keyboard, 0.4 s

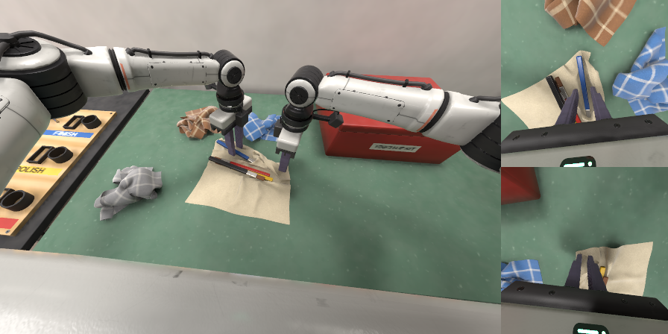R 105 446 327, 0 100 0, -37 0 -93, 14. L -51 449 400, 0 100 -1, 58 1 82, 30. Base. Head 6 54. Camera 1275, 0 81 58, 100 0 0

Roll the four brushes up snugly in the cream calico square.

R> f11 L> f8 x4
